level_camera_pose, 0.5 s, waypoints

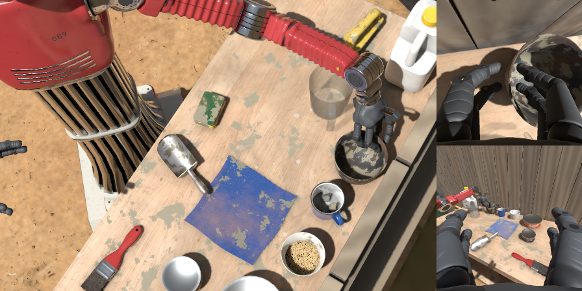R -602 1265 402, 99 7 -11, -11 -1 -99, 126, tips 18 -74 147, 18 74 147, -18 74 147, -18 -74 147. L 255 1579 569, 19 87 -46, -70 -21 -68, 21, tips 18 18 147, 18 -19 147, -18 -20 147, -18 20 147. Camera 1645, -10 94 34, 99 11 0
R350816350599507489489499401126t500500500i500500500m500500500r500500500 L564895392519587454430479432021t500500500i500500500m500500500r500500500

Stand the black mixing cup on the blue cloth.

L564895392519587454430479432006t500491498i500511497m500511497r500489497
